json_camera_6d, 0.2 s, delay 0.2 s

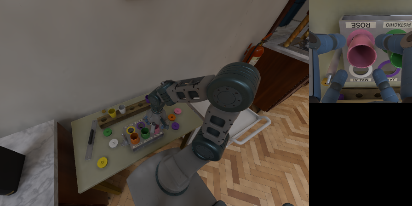R 6 133 726, -4 62 78, -96 -25 14, 67, tips 0 -43 158, 43 0 157, 0 43 158, -45 0 157. Base. Camera 752, 0 -65 -76
{"arm": {"position": [0.006, 0.133, 0.726], "rotation": [-0.281, 0.744, -0.606, -0.959, -0.246, 0.144], "gripper": 0.067, "thumb": [0.000, -0.043, 0.158], "index": [0.043, 0.000, 0.157], "middle": [0.000, 0.043, 0.158], "ring": [-0.045, 0.000, 0.157]}, "base": [0.000, 0.000, 0.000]}

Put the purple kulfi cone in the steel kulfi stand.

{"arm": {"position": [-0.010, 0.047, 0.740], "rotation": [-0.281, 0.741, -0.610, -0.959, -0.235, 0.156], "gripper": 0.068, "thumb": [0.000, -0.043, 0.158], "index": [0.043, 0.000, 0.158], "middle": [0.000, 0.043, 0.158], "ring": [-0.043, 0.000, 0.157]}, "base": [0.000, 0.000, 0.000]}
